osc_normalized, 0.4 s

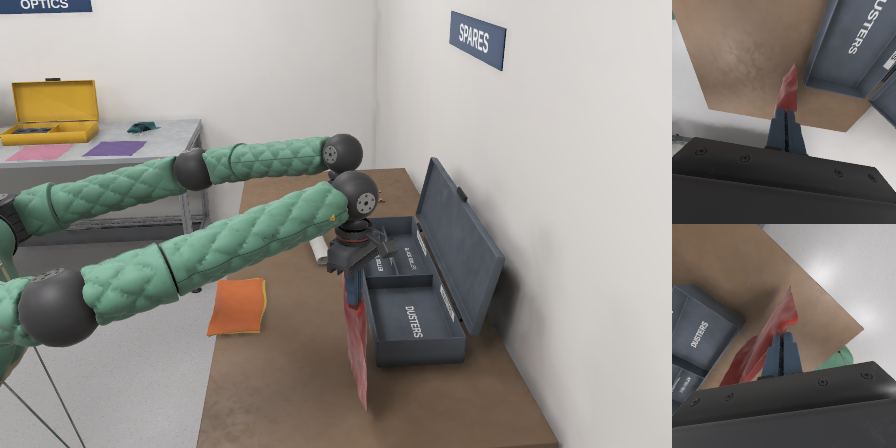R 998 -298 1093, 0 0 -100, -60 -80 0, 3. L 996 -85 1090, 1 -27 -96, 100 0 1, 2. Base. Camera 928 -1254 1686, 4 91 -42, 100 -5 -2

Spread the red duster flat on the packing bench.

[-0.185, -0.003, -0.219, -0.005, -0.001, 0.323, 0.91, -0.208, 0.007, -0.228, 0.009, -0.127, 0.004, 1.00, 0.000, 0.000, 0.000]
